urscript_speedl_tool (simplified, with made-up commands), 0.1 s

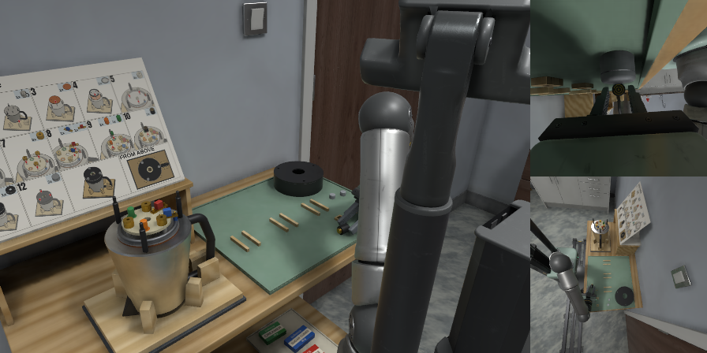R 211 593 892, -74 50 -45, 52 0 -86, 34. Base. Camera 620, 0 45 89, 100 0 0

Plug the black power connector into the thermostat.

speedl(in_tool([0.009, -0.001, 0.004, 0.00, 0.00, 0.00]), a=5)
rq_move(177)
set_base([0.000, 0.000, 0.00])
